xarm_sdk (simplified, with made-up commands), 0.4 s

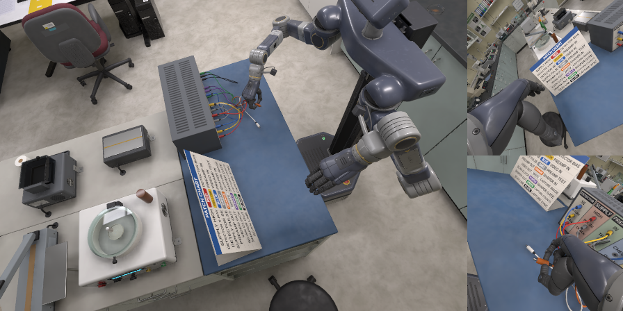R 433 -132 934, -15 20 -97, 83 56 -1, 1, tips 17 35 106, 20 56 108, 7 45 62, -10 42 56, -22 42 51. L 377 432 1260, 0 0 -100, -100 0 0, 96, tips 15 12 123, 21 -106 124, 4 -106 125, -13 -107 122, -28 -104 102. Base. Camera 635 669 1994, -1 -47 -88, -96 26 -12
right.set_servo_cartesian([432.6, -132.0, 933.7, -179.2, -14.8, 124.2])
right.set_gripper_position(5)
right.move_thumb(17.3, 35.1, 105.9)
right.move_index(19.8, 56.2, 108.1)
right.move_middle(6.6, 45.2, 62.1)
right.move_ring(-10.0, 42.3, 55.8)
right.move_little(-21.8, 41.6, 50.6)
left.set_servo_cartesian([376.7, 432.2, 1260.4, 179.9, -0.1, -90.0])
left.set_gripper_position(850)
left.move_thumb(15.0, 12.0, 123.1)
left.move_index(21.1, -105.7, 124.2)
left.move_middle(4.0, -106.2, 125.3)
left.move_ring(-12.5, -106.9, 121.5)
left.move_little(-28.1, -104.4, 102.2)
base.move(0.0, 0.0, 0.0)

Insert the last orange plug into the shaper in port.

right.set_servo_cartesian([434.3, -174.1, 956.4, -176.4, -15.1, 93.9])
right.set_gripper_position(0)
right.move_thumb(19.4, 51.1, 96.9)
right.move_index(21.8, 40.4, 98.1)
right.move_middle(6.7, 44.5, 62.7)
right.move_ring(-10.1, 42.5, 55.8)
right.move_little(-21.2, 41.0, 51.0)
left.set_servo_cartesian([376.6, 432.0, 1260.5, 179.9, 0.0, -90.0])
base.move(-0.1, 0.0, 0.0)
